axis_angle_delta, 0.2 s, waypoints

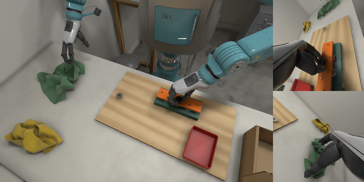R 419 -373 129, 0 0 -100, 98 -18 0, 96, tips 15 -12 123, 21 106 124, 4 106 125. L 516 79 79, 0 1 -100, -45 89 0, 20, tips 15 -29 124, 21 -65 125, 4 -63 124. Base. Camera 852 28 592, -53 -19 -83, -27 96 -5

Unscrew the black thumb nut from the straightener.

right position: 0.0 0.0 0.0
left position: 0.0 -0.1 0.1; rotation: -0.02 0.02 1.00 15.5; gripper: 0.6; thumb: 0.3 -1.5 -0.4; index: 0.0 0.9 -0.3; middle: 0.0 0.2 -0.1
base: 0.0 0.0 0.0
